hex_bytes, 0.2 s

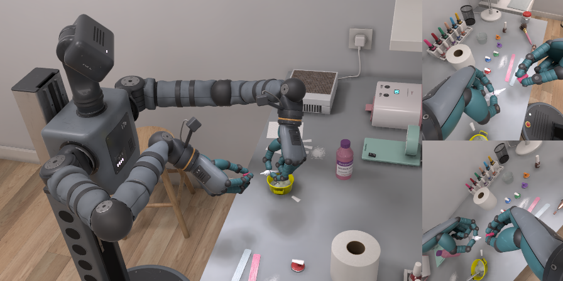R -6 818 948, 74 46 49, 33 39 -86, 2, tips 16 38 125, 24 56 125, 7 55 126, -10 43 56, -22 42 51. L 57 855 982, -53 85 0, -40 -25 88, 2, tips 18 -34 107, 18 -57 108, 6 -44 66, -10 -42 59, -21 -41 54. Camera 1041, -7 60 80, 99 11 0

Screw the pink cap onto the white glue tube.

8437E78317A98B38F9FFF800800800800800800800800800800800800800800800800800800800800800FFF800800800800800800800800800800800800800800800
